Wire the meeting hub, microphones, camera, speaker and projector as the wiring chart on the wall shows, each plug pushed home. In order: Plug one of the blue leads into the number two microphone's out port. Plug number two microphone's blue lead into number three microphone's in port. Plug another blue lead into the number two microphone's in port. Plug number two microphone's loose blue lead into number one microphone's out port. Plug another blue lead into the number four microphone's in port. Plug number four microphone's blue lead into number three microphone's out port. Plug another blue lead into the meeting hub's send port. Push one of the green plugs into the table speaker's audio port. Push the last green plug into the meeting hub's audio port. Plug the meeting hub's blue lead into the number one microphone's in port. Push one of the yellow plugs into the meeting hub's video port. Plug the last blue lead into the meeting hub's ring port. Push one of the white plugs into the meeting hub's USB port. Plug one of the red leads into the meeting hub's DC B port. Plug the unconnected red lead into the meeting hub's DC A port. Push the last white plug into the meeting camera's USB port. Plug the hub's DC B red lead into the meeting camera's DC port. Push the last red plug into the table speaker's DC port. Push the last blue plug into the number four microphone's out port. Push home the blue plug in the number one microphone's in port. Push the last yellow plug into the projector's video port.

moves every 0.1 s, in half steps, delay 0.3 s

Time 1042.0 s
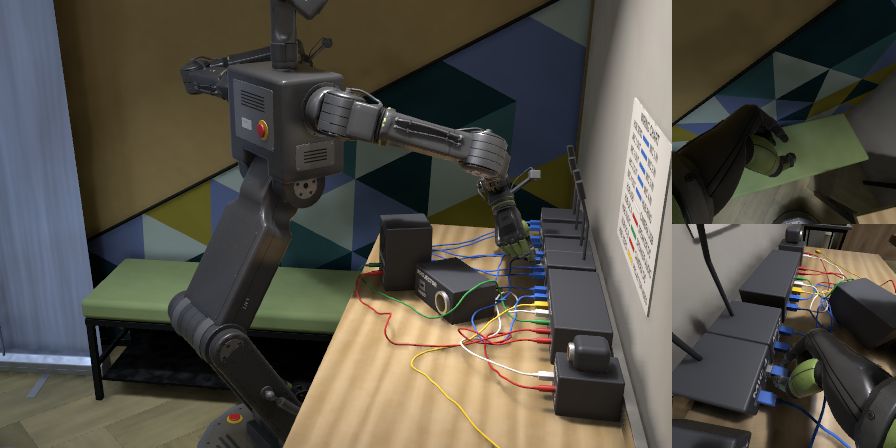C520 R621689694553584491470508405003t515532625i516556624m507545562r490543555l478542551e580614661 L497628852550583477493478403010t515471624i515436625m506456574r490459566l479461560e397600829

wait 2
R504498495
hold
R505500494
hold
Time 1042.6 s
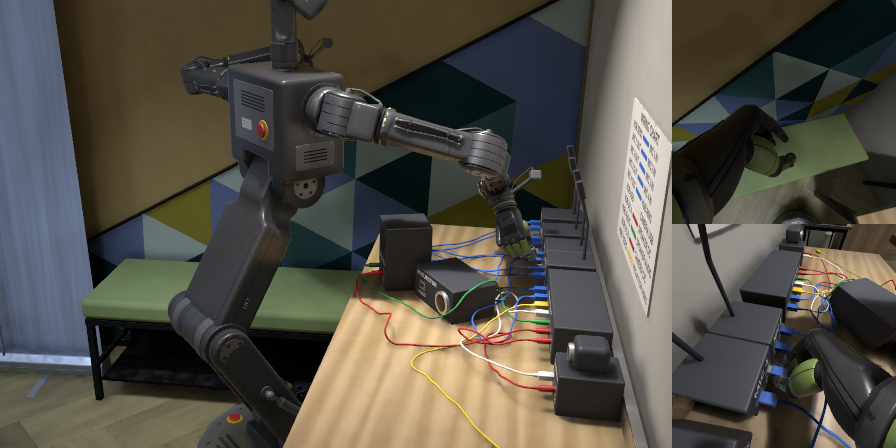C520 R621689694553584491470508405003t515532625i516556624m507545562r490543555l478542551e580614661 L498628852550583477493478403010t515471624i515436625m506456574r490459566l479461560e397600829

hold
hold
Rt510543476i509463476
R505500494t511545474i510461474
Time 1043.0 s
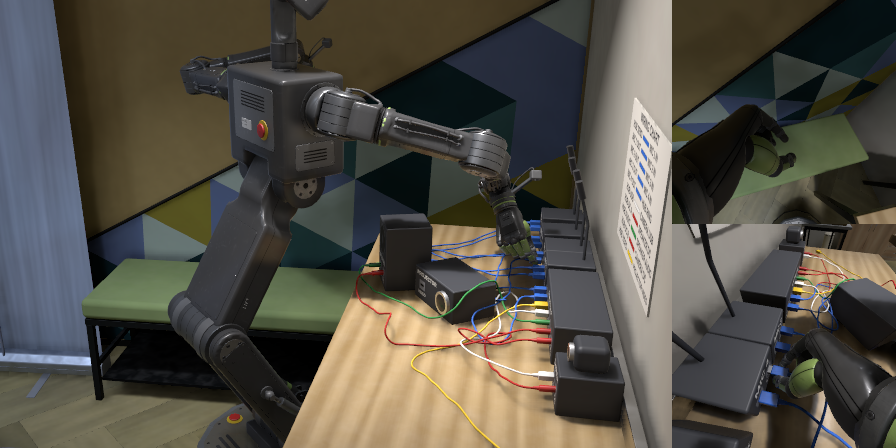C520 R622689694553584491470508405003t515532625i516556624m507545562r490543555l478542551e580614661 L497628852550583477493478403010t515471624i515436625m506456574r490459566l479461560e397600829

R507500492i510461473
hold
R507498492
hold
hold
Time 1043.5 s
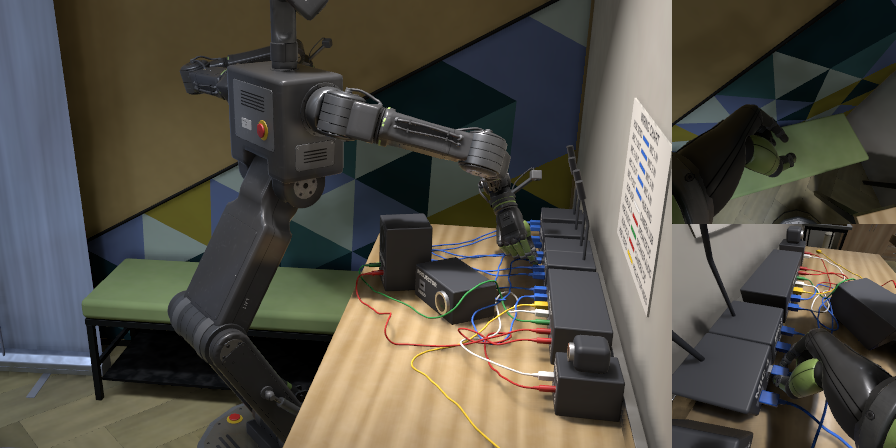C520 R622689694553585491470508405003t515533624i516557624m507545562r490543555l478542551e580614661 L497628852550583477493478403010t515471624i515436625m506456574r490459566l479461560e397600829

R507500492
R508500491
R509500492
hold
